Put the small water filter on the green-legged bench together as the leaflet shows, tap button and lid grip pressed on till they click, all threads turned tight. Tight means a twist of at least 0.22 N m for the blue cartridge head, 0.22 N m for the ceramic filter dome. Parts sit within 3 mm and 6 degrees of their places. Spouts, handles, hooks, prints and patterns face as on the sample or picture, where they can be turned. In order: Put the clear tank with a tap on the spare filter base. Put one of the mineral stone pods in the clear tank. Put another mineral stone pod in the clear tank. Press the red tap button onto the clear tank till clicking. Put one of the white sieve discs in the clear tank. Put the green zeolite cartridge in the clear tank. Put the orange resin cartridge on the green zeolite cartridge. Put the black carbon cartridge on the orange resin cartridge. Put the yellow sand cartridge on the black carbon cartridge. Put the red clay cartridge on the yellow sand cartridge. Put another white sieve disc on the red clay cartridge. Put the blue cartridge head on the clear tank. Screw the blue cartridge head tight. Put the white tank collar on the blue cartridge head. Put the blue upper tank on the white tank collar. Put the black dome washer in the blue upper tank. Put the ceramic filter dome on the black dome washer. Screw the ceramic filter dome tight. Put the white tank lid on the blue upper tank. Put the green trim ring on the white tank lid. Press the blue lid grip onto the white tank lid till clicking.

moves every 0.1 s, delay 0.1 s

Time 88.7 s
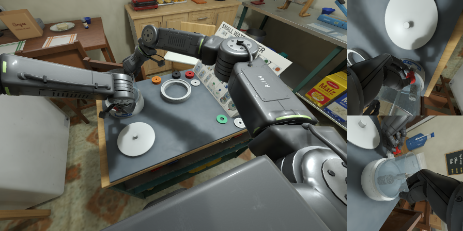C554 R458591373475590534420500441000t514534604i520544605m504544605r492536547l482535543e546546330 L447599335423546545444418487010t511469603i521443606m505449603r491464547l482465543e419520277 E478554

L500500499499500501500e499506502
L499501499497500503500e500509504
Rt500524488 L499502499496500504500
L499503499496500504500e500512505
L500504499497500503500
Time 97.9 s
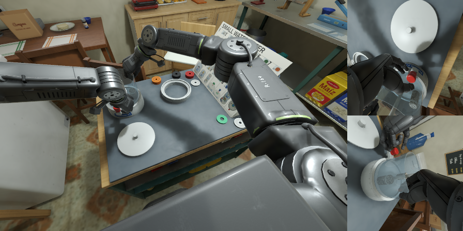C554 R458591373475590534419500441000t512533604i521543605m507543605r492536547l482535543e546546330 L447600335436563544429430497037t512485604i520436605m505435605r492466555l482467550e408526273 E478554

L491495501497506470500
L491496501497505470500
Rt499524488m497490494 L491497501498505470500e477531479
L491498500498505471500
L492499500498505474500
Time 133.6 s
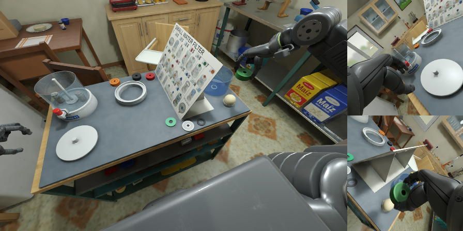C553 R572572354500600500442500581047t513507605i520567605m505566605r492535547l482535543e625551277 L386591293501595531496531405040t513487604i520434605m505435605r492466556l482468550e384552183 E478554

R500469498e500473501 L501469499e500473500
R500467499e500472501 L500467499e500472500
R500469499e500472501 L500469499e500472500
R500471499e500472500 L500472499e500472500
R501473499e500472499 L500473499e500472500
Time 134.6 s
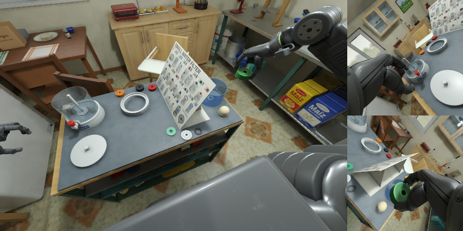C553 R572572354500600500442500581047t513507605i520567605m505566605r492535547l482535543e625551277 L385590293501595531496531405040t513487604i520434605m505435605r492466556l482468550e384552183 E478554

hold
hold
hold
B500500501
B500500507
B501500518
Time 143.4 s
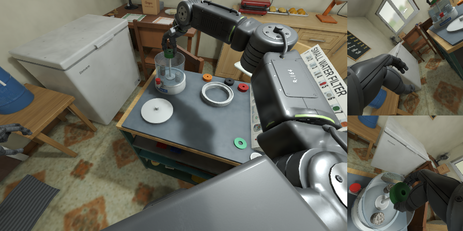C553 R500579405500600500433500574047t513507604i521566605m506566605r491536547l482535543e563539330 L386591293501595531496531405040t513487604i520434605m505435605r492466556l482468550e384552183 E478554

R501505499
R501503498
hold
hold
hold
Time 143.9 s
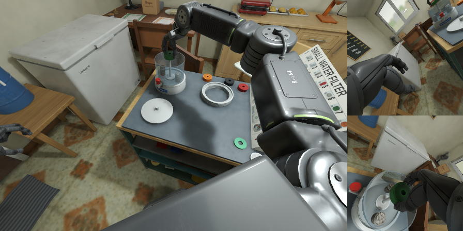C553 R500581405500600500433500574047t513507604i521566605m506566605r491536547l482535543e563540330 L386591293501595531496531405040t513487604i520434605m505435605r492466556l482468550e384552183 E478554

R501508499
R501516499
R501523499
R501525499e499510501
R501526499e499509500
R501525499
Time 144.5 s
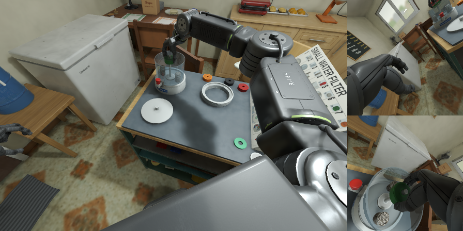C553 R500588405500600500433500574047t513507604i521566605m506566605r491536547l482535543e564543330 L386591293501595531496531405040t513487604i520434605m505435605r492466556l482468550e384552183 E478554

R501524499
R501520499
R501513499
hold
R501501498
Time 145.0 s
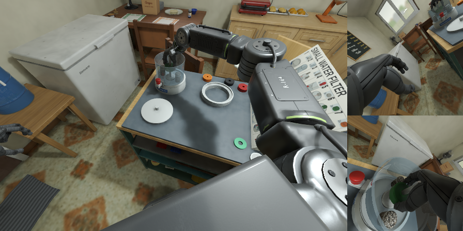C553 R500598405500600500433500574047t513507604i521566605m506566605r491536547l482535543e563547330 L386591293501595531496531405040t513487604i520434605m505435605r492466556l482468550e384552183 E478554

hold
hold
Rt502522497i498488498m499490497
R501500499t501507500i499496500m500497500
Rt500499500i500501500m500501500
Rt500499500i500501500m501501500
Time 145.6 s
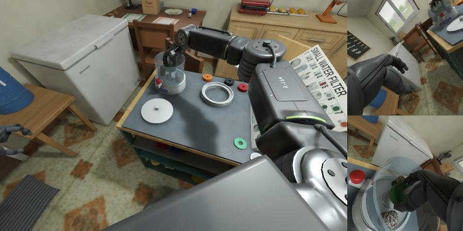C553 R500598404500600500433500574048t513506604i520567605m505566605r491536547l482535543e564547330 L386591293501595531496531405040t513487604i520434605m505435605r492466556l482468550e384552183 E478554

Rt500499500i500502500m501502500
Rt500498500i500502500m500502500
Rt500496500i500506500m500506500r500499501l500500501
Rt500492500i500511500m500512500r500500503l500499503
Ri499511500m500512500r500498505l500499502
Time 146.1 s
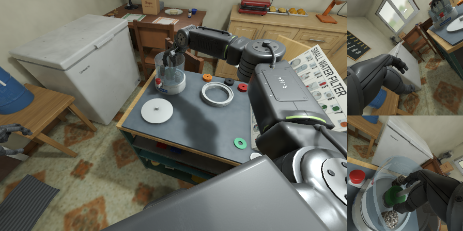C553 R500598405500600500433500574055t513503604i521571606m506570605r491536547l481535543e563547330 L386591293501595531496531405040t513487604i520434605m505435605r492466556l482468550e384552183 E478554

Rt499496500r500499503l501499504
Rm499503500r501498503
Rt500501500r500499503
Rt500501500l500500501
Rr500500502l500500501
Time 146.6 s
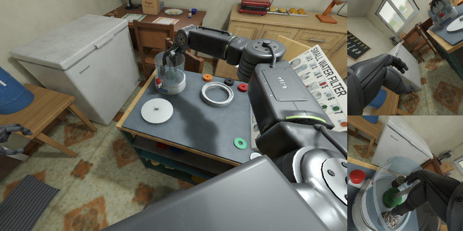C553 R500598405500600500433500574073t513496604i520582606m505582605r492533553l482533548e563547330 L386591293501595531496531405040t513487604i520434605m505435605r492466556l482468550e384552183 E478554

R501496499l500500501
R501485499l500500501
R502471499r500500501
R506454500500501500500
R514443501500503500500l501499501e505474497
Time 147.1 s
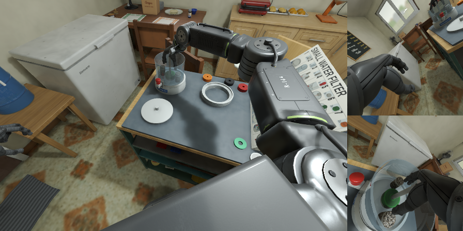C553 R500594405500600500433500574072t513497604i520582606m505582605r492533555l482533549e564545330 L386591293501595531496531405040t513487604i520434605m505435605r492466556l482468550e384552183 E478554

R536450506500510500500e516475495
R557465510500517500500e528482492
R573485514500521500500e535492490
R578501515500523500500e535499489
R576519515500525500500e532506489
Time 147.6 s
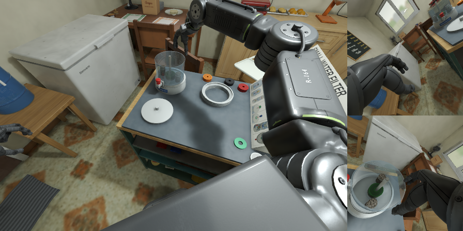C553 R517576408500600500447500585072t513497604i520582606m505582605r492533556l482533550e573537327 L386591293501595531496531405040t513487604i520434605m505435605r492466556l482468550e385552183 E478554

R571532513500526500500
R565545512500526500500
R559553511500525500500
R549557509500523500500
R538557506500520499500
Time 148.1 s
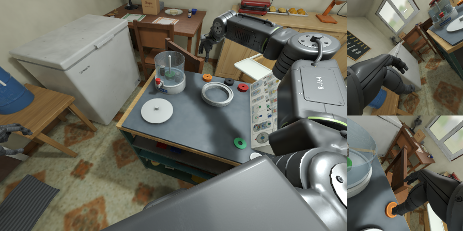C553 R547591414499600500482500598072t513497604i520582606m505582605r492533556l482533550e584542324 L386591293501595531496531405040t513487604i520434605m505435605r492466556l482468550e384552183 E478554

R523549503500516499500e494516504
R512537501500512499500
R504521499
R501509499501503500500
hold
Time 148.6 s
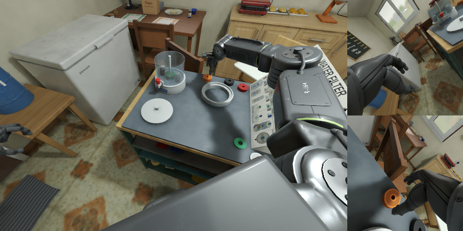C553 R558610416500600499505501600072t513497604i520582606m505582605r492533556l482533550e583549324 L386591293501595531496531405040t513487604i520434605m505435605r492466556l482468550e384552183 E478554

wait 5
R500499499
hold
hold
R500507499t500505500i500496500m500495500
R500516498
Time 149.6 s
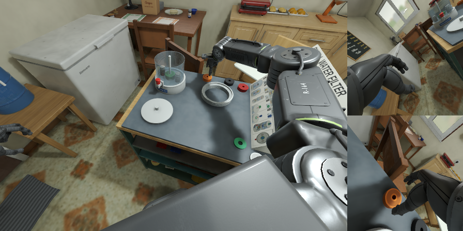C553 R558611416500600500506500600072t513497604i520582606m505582605r492533556l482533550e583549324 L386591293501595531496531405040t513487604i520434605m505435605r492466556l482468550e384552183 E478554

R500523498t500505500i500496500m500495500
R500526498t500505500i500496500m500495500
R500524498t500505500i500496500m500495500
R501520498t500505500i500496500m500495500
R501512499t500505500i500496500m500495500
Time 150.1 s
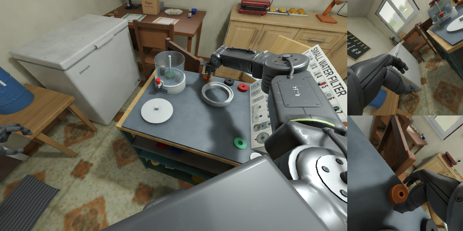C553 R557621416500600500506500600056t513505604i520574606m505573605r492533556l482533550e581554325 L386591293501595531496531405040t513487604i520434605m505435605r492466556l482468550e384552183 E478554

Rt500504500i500496500m500495500
Rt500499500i500496500m501500500
Rt500499500i500496500m500501500
Ri500496500
Ri500496500
Rt500506500i500498500m500497500
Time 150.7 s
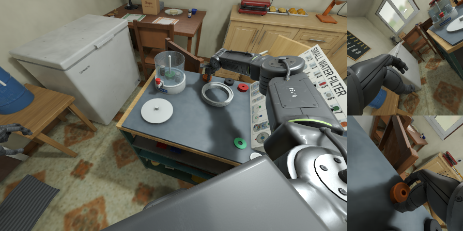C553 R558624416500600500506500600051t513506604i520568606m505572605r492533556l482533550e580555325 L386591293501595531496531405040t513487604i520434605m505435605r492466556l482468550e384552183 E478554

Rt501518499i500494499m500492499r500500498l500500498
Rt502528495i499489498m500488497
Rt502528495i499487498m500488497r500500497
Rt502528494i499484497m500486497l501500498
Rr500500498
Rm500486497r500500498l501500498
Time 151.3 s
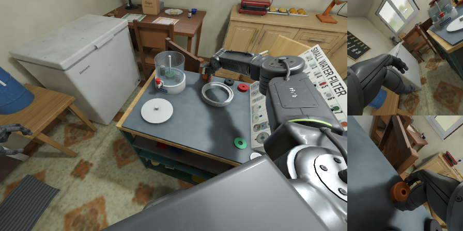C553 R558624416500600500506500600046t513510605i520568605m505569605r492533553l482533548e580555325 L386591293501595531496531405040t513487604i520434605m505435605r492466556l482468550e384552183 E478554

R500497498r500500498l500500498
R500487498
R499474498r500500498l500500498
R492458497
R484446496e503473500 Le499499501
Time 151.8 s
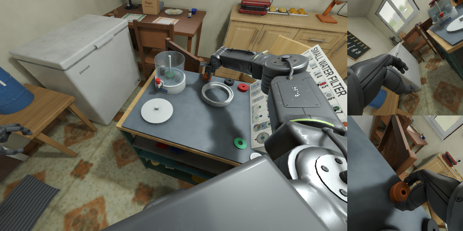C554 R557618416500600500506500600046t513510605i521567605m505569605r492533550l482533545e583552324 L386591293501595531496531405040t513487604i520434605m505435605r492466556l482468550e384552183 E478554

R475437494m500489498r500501498l500501499e499470502
R469434493e495469501
R466432492e491470502
R465432491e487469502
R463434491i497484497r499501499l500501499
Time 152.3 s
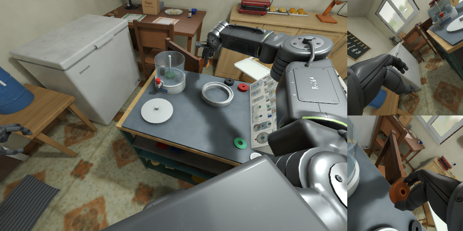C553 R547594414500600500506500600045t513510605i521568605m505567605r492534548l482534544e582541324 L386591293501595531496531405040t513487604i520434605m505435605r492466556l482468550e384552183 E478554

R461436490
R453443489
R446452487499500499500
R439474486t503528493r500502500
R435495485e456492507
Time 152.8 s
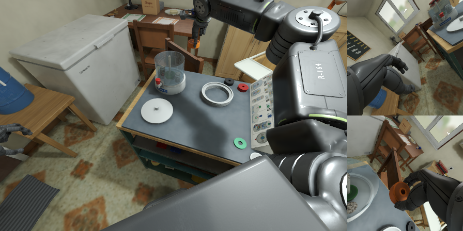C553 R528568410500600500506500600045t513510605i521568605m504567605r491535547l482535543e572529326 L386591293501595531496531405040t513487604i520434605m505435605r492466556l482468550e384552183 E478554

R438514486
R447524488
R463527491
R478525494
R491516496
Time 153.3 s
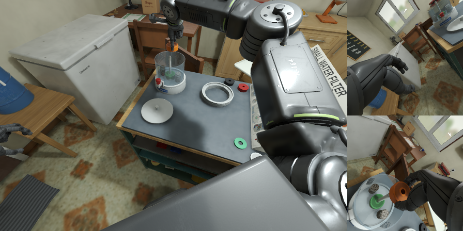C553 R503572405501600499506501600045t513510604i521568605m504567605r491536547l482535543e557529329 L386591293501595531496531405040t513487604i520434605m505435605r492466556l482468550e385552183 E478554

hold
hold
R501500499
hold
hold
hold
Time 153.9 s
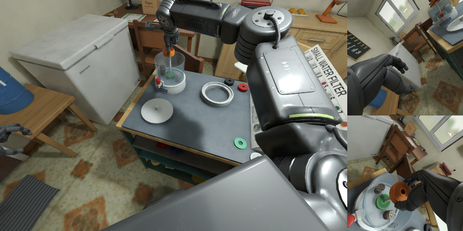C553 R500576404501600499506501600045t513510604i521568605m504567605r491536547l482535543e555531329 L386591293501595531496531405040t513487604i520434605m505435605r492466556l482468550e384552183 E478554

R502499499
hold
hold
R502499500
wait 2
Rt503527494i497483497m501489497
R502501499501501501500
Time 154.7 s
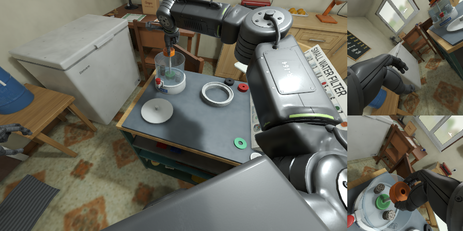C553 R500576404501600499506501600045t513510604i520568605m504567605r491536547l482535543e555531329 L386591293501595531496531405040t513487604i520434605m505435605r492466556l482468550e384552183 E478554

R503503498
R504505498502500501500
R504505499502500501500
R503506499
R503506499
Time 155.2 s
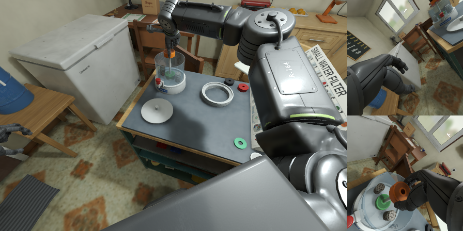C553 R501578404500600502507498600045t514510604i520568605m505567605r491536547l482535543e557532329 L386591293501595531496531405040t513487604i520434605m505435605r492466556l482468550e384552183 E478554

R502507499
R501506499
hold
hold
hold
